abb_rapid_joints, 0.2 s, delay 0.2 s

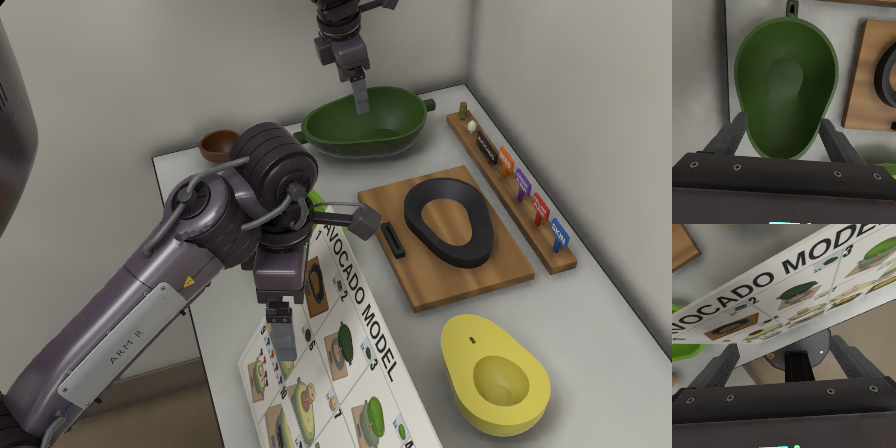R joints 9 -4 -46 105 9 -114 37, 372 50 244, 0 0 -100, 0 -100 0, 110. L joints 14 66 -21 60 -65 -16 83, 416 606 131, 12 5 -99, 35 -94 0, 86. Torso joints 856. Base. Camera 486 -516 955, -7 70 -71, 100 5 -5
T_ROB_R: MoveAbsJ [9.2,-3.9,-45.6,104.9,9.4,-114.4,37.0], vmax, fine, tool0;
T_ROB_R: g_MoveTo 110.0;
T_ROB_L: MoveAbsJ [14.2,66.1,-21.2,59.8,-64.9,-16.2,82.5], vmax, fine, tool0;
T_ROB_L: g_MoveTo 86.0;
Set_torso [856.4];
Set_base [0.0,0.0,0.0];

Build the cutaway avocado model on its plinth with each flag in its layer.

T_ROB_R: MoveAbsJ [9.2,-3.9,-45.5,104.8,9.4,-114.3,37.0], vmax, fine, tool0;
T_ROB_L: MoveAbsJ [16.2,63.4,-23.0,55.5,-62.9,-16.8,79.4], vmax, fine, tool0;
